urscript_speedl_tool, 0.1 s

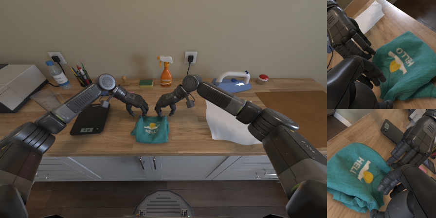R 11 497 409, -4 100 0, -100 -4 1, 36, tips 15 21 124, 21 72 125, 4 73 125, -13 73 122, -28 75 109. L -133 498 409, 4 100 0, -100 4 0, 36, tips 15 -22 124, 21 -72 125, 4 -72 125, -13 -73 122, -28 -75 109. Base. Head 0 48. Camera 1480, 0 74 67, 100 0 0

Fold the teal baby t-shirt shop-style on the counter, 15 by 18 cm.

speedl(in_tool([0.034, -0.060, -0.024, 0.02, 0.00, 0.02]), a=5) # right
rq_move(80) # right
set_thumb([0.000, -0.056, 0.000]) # right
set_index([0.000, 0.059, 0.001]) # right
set_middle([0.000, 0.054, 0.000]) # right
set_ring([0.000, 0.057, 0.001]) # right
set_little([0.004, 0.039, -0.004]) # right
speedl(in_tool([0.029, 0.064, -0.024, -0.04, 0.00, 0.00]), a=5) # left
rq_move(83) # left
set_thumb([0.000, 0.055, 0.000]) # left
set_index([0.000, -0.058, 0.000]) # left
set_middle([0.000, -0.055, 0.000]) # left
set_ring([0.005, -0.053, 0.001]) # left
set_little([-0.001, -0.054, -0.009]) # left
set_base([0.000, 0.000, 0.00])
set_head([0.00, 0.00])
